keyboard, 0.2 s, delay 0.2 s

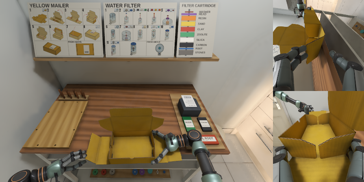R 78 670 304, -96 28 -3, -3 0 100, 126, tips 0 -85 139, 12 80 142, -12 80 143. L -272 666 237, 84 25 48, -22 97 -13, 60, tips 0 38 145, 12 -40 146, -12 -37 147. Base. Head 0 41. Camera 1563, 0 66 75, 100 0 0

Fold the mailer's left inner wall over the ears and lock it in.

R> x1 thumb 0 -2 -1 index 0 2 -1 middle 0 1 0 L> a6
